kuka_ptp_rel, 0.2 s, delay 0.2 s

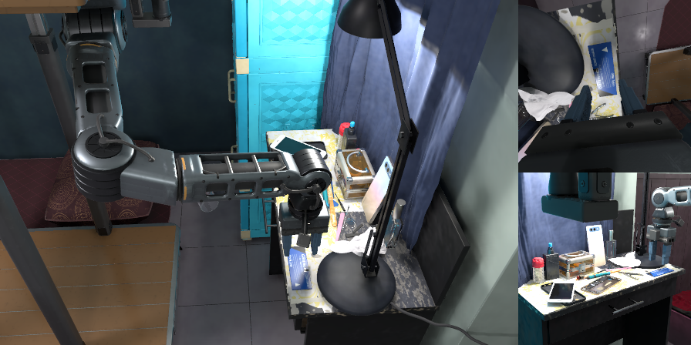R joints 85 82 -99 94 82 -81 -81, 742 -367 56, 0 0 -100, -100 -2 0, 50. Torso joints 241. Camera 603 -993 864, 5 73 -68, 100 -7 1

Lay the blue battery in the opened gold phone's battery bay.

PTP_REL {A1 -0.09, A2 -0.06, A3 -0.02, A4 -0.40, A5 0.04, A6 -0.06, A7 -0.20}
